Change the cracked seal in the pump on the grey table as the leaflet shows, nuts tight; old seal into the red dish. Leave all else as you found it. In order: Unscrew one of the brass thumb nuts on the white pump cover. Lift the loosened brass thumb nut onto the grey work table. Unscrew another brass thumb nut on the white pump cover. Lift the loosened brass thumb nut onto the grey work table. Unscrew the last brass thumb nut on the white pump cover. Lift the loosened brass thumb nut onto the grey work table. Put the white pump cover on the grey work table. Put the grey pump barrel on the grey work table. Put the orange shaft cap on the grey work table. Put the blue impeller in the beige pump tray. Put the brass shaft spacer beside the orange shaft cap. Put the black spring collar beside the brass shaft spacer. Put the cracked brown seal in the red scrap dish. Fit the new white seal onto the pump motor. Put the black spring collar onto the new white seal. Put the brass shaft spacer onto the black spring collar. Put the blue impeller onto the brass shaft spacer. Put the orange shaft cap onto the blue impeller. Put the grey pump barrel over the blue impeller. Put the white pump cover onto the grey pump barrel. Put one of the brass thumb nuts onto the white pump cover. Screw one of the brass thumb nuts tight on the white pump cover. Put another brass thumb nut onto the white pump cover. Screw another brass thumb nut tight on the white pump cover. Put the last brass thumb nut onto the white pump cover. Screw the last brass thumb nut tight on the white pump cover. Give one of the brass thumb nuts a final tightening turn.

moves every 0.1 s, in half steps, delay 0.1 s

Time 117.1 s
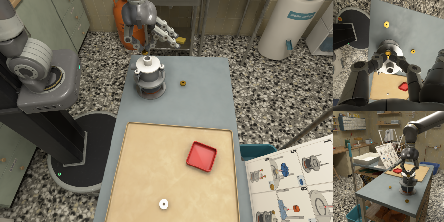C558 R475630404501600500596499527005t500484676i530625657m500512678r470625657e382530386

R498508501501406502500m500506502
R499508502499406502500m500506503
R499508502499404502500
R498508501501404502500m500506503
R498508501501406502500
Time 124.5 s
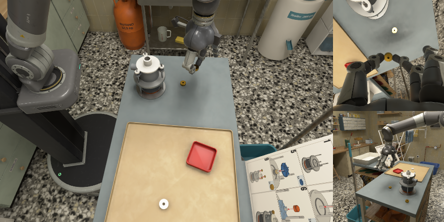C558 R528636378499600500560501580020t500477676i530598676m500520677r470598676e434550378

R564588468
R547594475
R529588486
R519578493
R508564498
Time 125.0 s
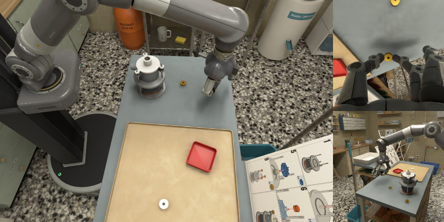C558 R541658371499600500560501580020t500477676i530598676m500520677r470598676e447562375

R502550499
R500532500
R498518501
R498510501
hold
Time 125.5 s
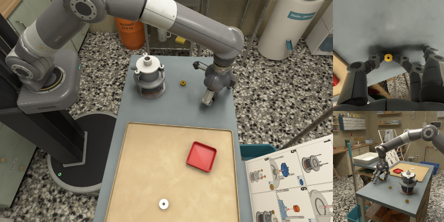C558 R542671371500600500560500580020t500477676i530598676m500520677r470598676e450566374

hold
R500500500
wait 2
Rt500508497m500489496r500500499
Rt500503499m500495499r500500499
Rt500499500m500501500r500501500
Rt500498500m500502500r500501500
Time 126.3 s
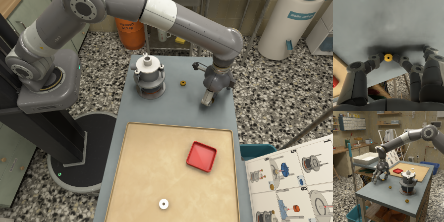C558 R542671371500600500560500580022t500476676i530598676m500521678r470598675e450566374

Rt500497500m500503500
Rt500496500m500503500
Rt500491500i500511494m500509500r500511494
Ri500519488r500516490
Ri500519487r500519487
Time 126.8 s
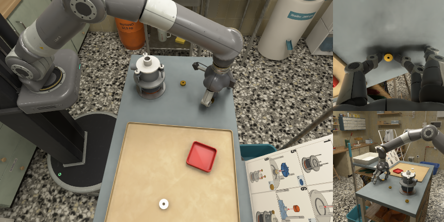C558 R542671371500600500560500580038t500468676i530607671m500529678r470607671e450566374

Ri500515488m500503500r500515489
Ri500510492r500511491
Ri500507494r500507494
R500498500
R500484500
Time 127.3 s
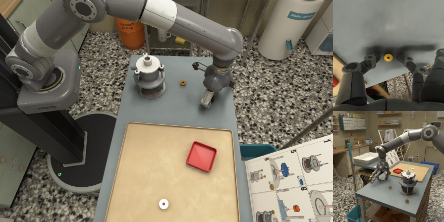C558 R542671371500600500560500580043t500466676i530623658m500532678r470623658e450566374

R500466500i500501499
R496442501500506500500
R491420505500512500500
R475402509500516500500
R460392513501522502500
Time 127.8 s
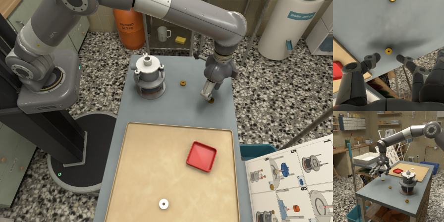C558 R541656371501600500565500576043t500466676i530624657m500532678r470624657e446561375

R441394518501528502500
R423402523501532502500
R407418530501532502500
R396432535501534502500
R389444535499534502500
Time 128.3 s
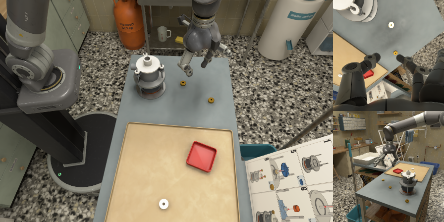C558 R517628379502600500585499552043t500466676i530624657m500532678r470624657e419540381

R385454536499532504500
R385462536501530504500
R389466535501526504500
R401480531501520504500
R416500527501514504500
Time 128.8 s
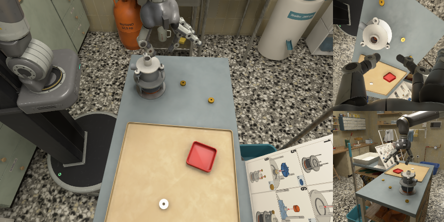C558 R487618388501600500596499528043t500466676i530624657m500532678r470624657e389530385

R441520518499508504500
R466534511499504502500
R487534506
R496522501
R500510500
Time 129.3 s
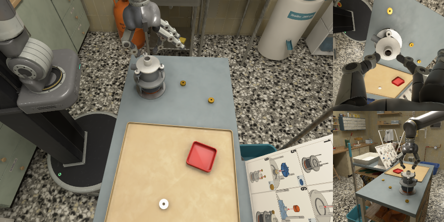C558 R478624391500600499597500524043t500466676i530624657m500532678r470624657e383530385

R500506500
hold
hold
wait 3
R499514498
R499526498
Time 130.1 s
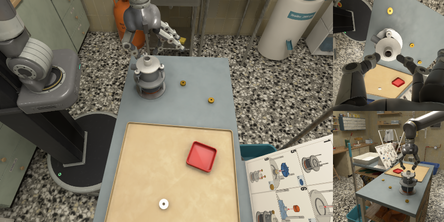C558 R478625391500600500597500525043t500466676i530624657m500532678r470624657e383530385

R500532500
R500530500
R498522501
R498510501
R500504500
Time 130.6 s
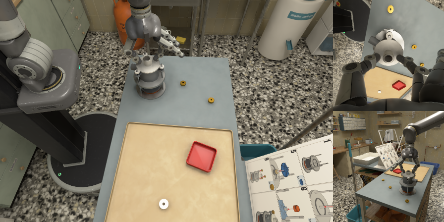C558 R478632391500600499597500524043t500466676i530624657m500532678r470624657e385530385

hold
R500502500
hold
hold
hold
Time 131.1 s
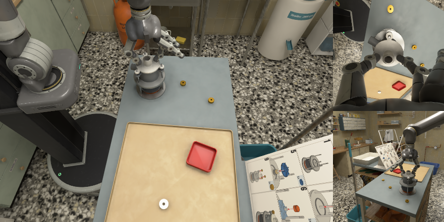C558 R478633391500600500597500525043t500466676i530624657m500532678r470624657e386530385

Rt500505500m500495500
hold
Rm500495500
Rt500505500m500495500
Rt500505500m500495500
Rm500495500
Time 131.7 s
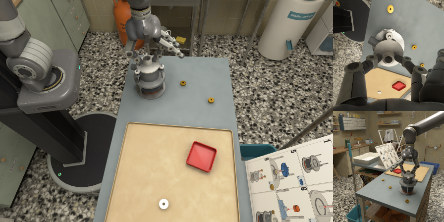C558 R478633391500600500597500525030t500472676i530624657m500526678r470624657e386530385

Rt500501500m500499500
Rt500507498i500497503m500488496r500497502
Rt500515495i500494505m500476491r500493506
Rt500521492i500493506m500468486r500492506
R499492498i500492506m500470487r500492506
R499474498t500521492i500492506m500469486r500492506
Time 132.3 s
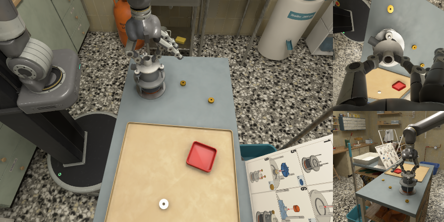C558 R478633391500600500597500525026t500474675i530618663m500523678r470616664e385530385

R508458500i500492506r500492505
R521446502i500492505r500492505
R543450505i500492505r500492505
R567466509i500492505r500492505
R591486508i500492505r500492505
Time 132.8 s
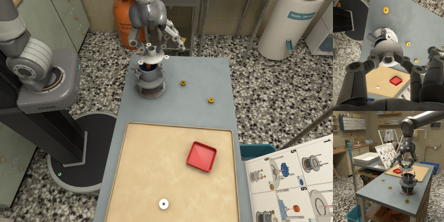C558 R485621391500600500597500525026t500474675i530607670m500523678r470606671e387530385

R611500511i500492504r500491504
R619510511
R619516511i500496502r500495502
R615530510i500496502
R606550510501500498500
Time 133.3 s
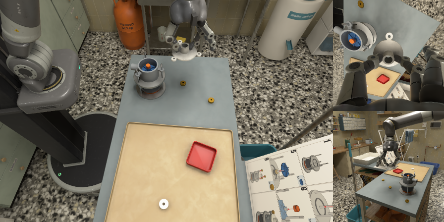C558 R519624395499600499597501525026t500474675i530597675m500523678r470595676e422542387

R594572509
R577592508
R557602505
R538604504
R521596502
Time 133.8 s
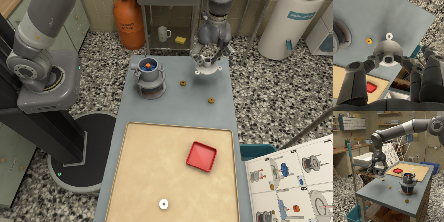C558 R538649397499600500597501524025t500474675i530595677m500523678r470594676e443558388

R511586501
R504570499
R502556499
R500538500
R498522501
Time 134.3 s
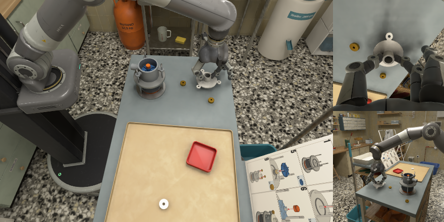C558 R540667397500600500597501525025t500474675i530595677m500523678r470594676e448563388

R498510501
R500504500
R500502500
hold
R500500500
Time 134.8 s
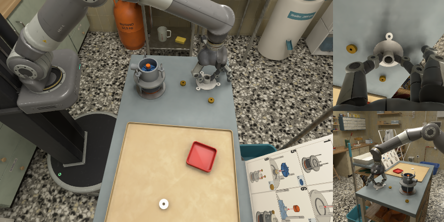C558 R540669397500600500597500525025t500474675i530595677m500523678r470594676e449563388

hold
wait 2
Rt500511497m500484495
Rt500499500m500499500
Rt500498500m500501500
Rt500497500m500502500
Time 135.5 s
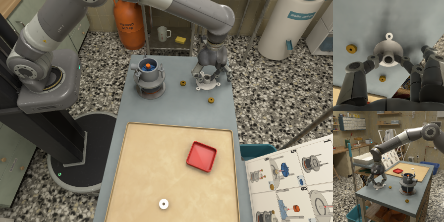C558 R540669397500600500597500525028t500473676i530595677m500524678r470594676e449563388

Rt500497500m500503500
Rt500492500i500509496m500508500r500509496
Rt500484500i500517491m500517500r500519490
Rt500478500i500521487m500523500r500520489
Rt500474500i500519487m500525500r500516489
Rt500481500i500513490r500511491
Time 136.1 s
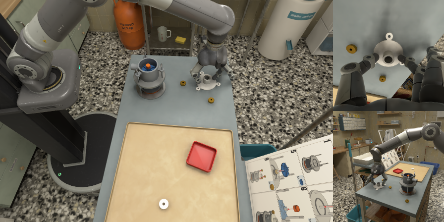C558 R540669397500600500597500525066t500455676i530612667m500544679r470614666e449563388

Ri500509493r500505496
hold
Ri500505496
Ri500503497r500505496
Rm500501500r500505496
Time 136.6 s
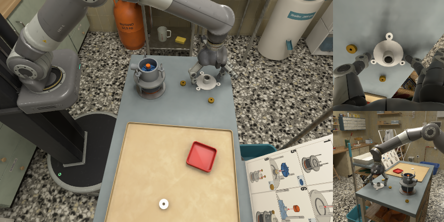C558 R540669397500600500597500525093t500440676i530623659m500557678r470620661e449563388

hold
R499490498
R499474498
R498452499
R494432500
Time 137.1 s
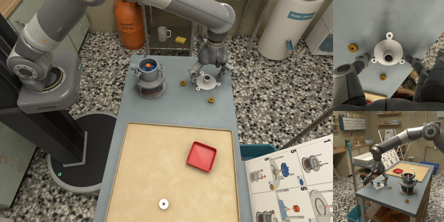C558 R540665397500600500597500525094t500440676i530624657m500558678r470624657e447561388

R484414500
R470398498
R451394495
R431402492
R412416491
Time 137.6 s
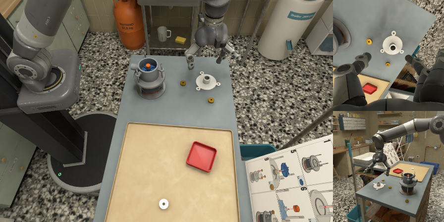C558 R531639396501600500597499525094t500440676i530625657m500558678r470625657e432548387

R400432490
R389446489
R385458488
R384468486
R389476487
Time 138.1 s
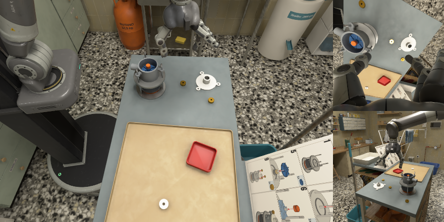C558 R502623393502600500597498525094t500440676i530625657m500558678r470625657e401533386

R400488490
R415504492
R436522493
R464536496
R485534498
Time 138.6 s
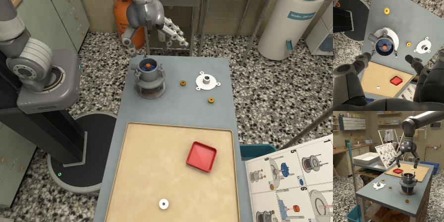C558 R479624391501600500597499525094t500440676i530625657m500558678r470625657e383530385

R496524499
R498512501
R500506500
hold
hold
